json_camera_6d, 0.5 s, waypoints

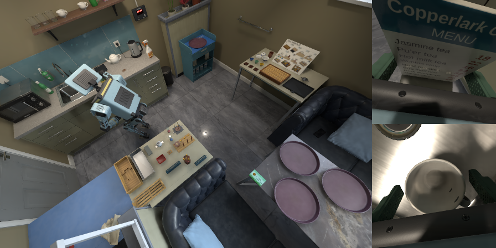R -1500 -502 2117, -8 46 88, 15 -87 47, 110. L -1222 -23 2235, -75 36 56, -4 -87 50, 100. Base. Camera 2222, -10 -49 -86
{"right": {"position": [-1.500, -0.502, 2.117], "rotation": [-0.984, -0.176, -0.002, 0.155, -0.871, 0.466], "gripper": 0.110}, "left": {"position": [-1.222, -0.023, 2.235], "rotation": [-0.659, -0.351, -0.665, -0.042, -0.866, 0.498], "gripper": 0.100}, "base": [0.000, 0.000, 0.000]}

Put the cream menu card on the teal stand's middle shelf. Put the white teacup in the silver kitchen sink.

{"right": {"position": [-1.512, -0.553, 1.998], "rotation": [-0.984, -0.179, -0.008, 0.155, -0.872, 0.465], "gripper": 0.110}, "left": {"position": [-1.222, -0.024, 2.234], "rotation": [-0.659, -0.351, -0.665, -0.042, -0.866, 0.498], "gripper": 0.095}, "base": [0.000, 0.000, 0.000]}
